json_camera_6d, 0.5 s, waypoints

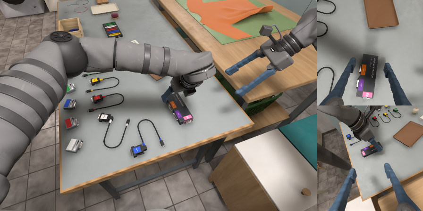R 271 -85 608, -63 51 58, -7 -78 62, 92. L 74 -46 718, -15 25 96, 93 -29 22, 92. Camera 600, 0 -62 -79
{"right": {"position": [0.271, -0.085, 0.608], "rotation": [-0.775, -0.348, -0.528, -0.069, -0.784, 0.617], "gripper": 0.092}, "left": {"position": [0.074, -0.046, 0.718], "rotation": [-0.329, -0.925, 0.189, 0.932, -0.286, 0.222], "gripper": 0.092}}

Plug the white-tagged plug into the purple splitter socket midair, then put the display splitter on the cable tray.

{"right": {"position": [0.271, -0.085, 0.608], "rotation": [-0.775, -0.347, -0.527, -0.068, -0.784, 0.617], "gripper": 0.092}, "left": {"position": [0.070, -0.039, 0.738], "rotation": [-0.328, -0.925, 0.191, 0.933, -0.286, 0.219], "gripper": 0.082}}
